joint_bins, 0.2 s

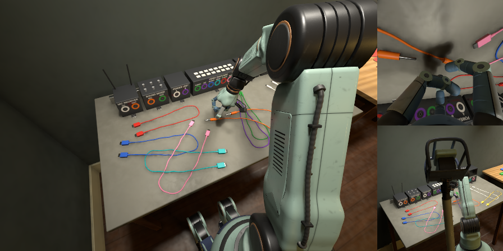R joints 26 23 100 24 51 -115, 447 -156 32, 7 23 -97, 28 93 25, 28, tips 0 28 102, 17 9 133, -17 10 133. Torso joints 166. Base. Camera 48 180 589, 56 -25 -79, -41 -91 0

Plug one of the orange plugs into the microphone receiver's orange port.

128 131 136 133 116 125 50 128 128 128 128 128 128 128 128 128 128 128 128 128
